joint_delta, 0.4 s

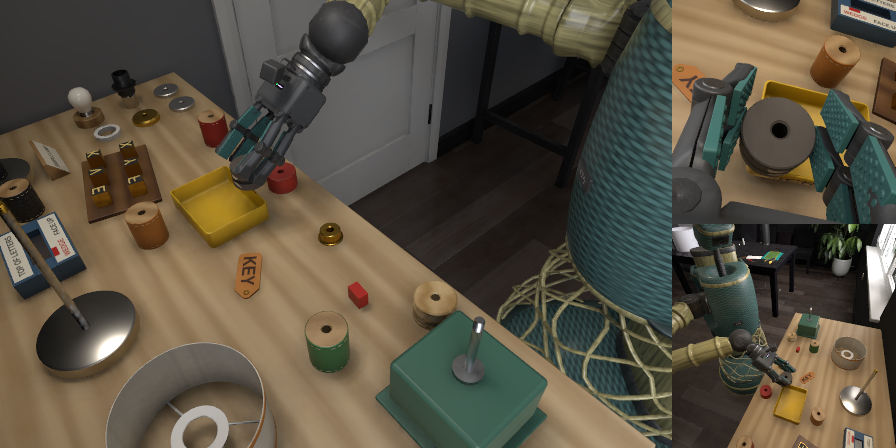R joints 97 37 95 120 60 57 51, 726 89 120, 59 55 -59, 68 -73 0, 51. Torso joints 404. Camera 495 660 547, 12 -71 -69, -99 -12 -6

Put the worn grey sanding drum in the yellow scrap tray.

R491526488480486487496490
